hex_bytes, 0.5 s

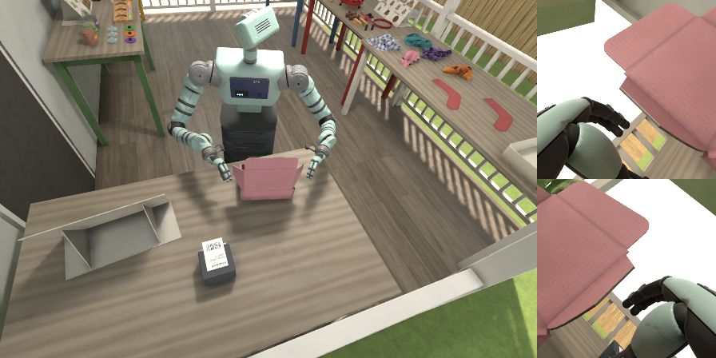R -113 896 683, 41 67 -62, 37 -74 -56, 66, tips 13 0 104, 18 78 106, 3 79 105. L 248 895 717, -29 67 -68, 26 74 62, 66, tips 12 0 105, 18 -79 105, 4 -78 105. Base. Camera 1839, 6 79 61, 100 -7 0

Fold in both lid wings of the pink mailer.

7C78637EA8E798F95A6DA80088E80180177D8008007747FF7CA79A7EA71E98C6AC6278007817F97F684A7FF800878800800800800
